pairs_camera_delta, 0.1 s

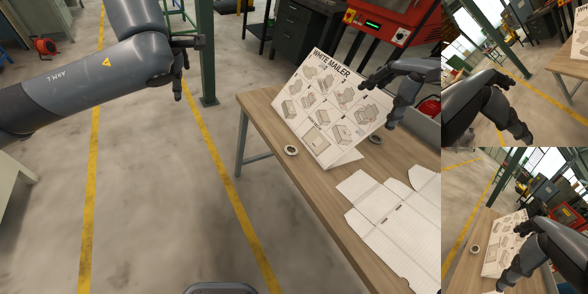R 356 -99 433, 0 53 85, -1 -85 53, 96, tips 17 -13 122, 29 106 123, 6 107 125, -18 107 121. L -104 -174 496, 0 53 85, 1 85 -53, 96, tips 17 13 122, 29 -106 123, 6 -107 125, -18 -107 121. Base. Head 0 50. Camera 1414, 0 -64 -77

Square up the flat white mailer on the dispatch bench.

R: position x=+1 y=+0 z=+0 | L: position x=+1 y=+0 z=+0 | base forward=+0 left=+0 turn_left=-2.3
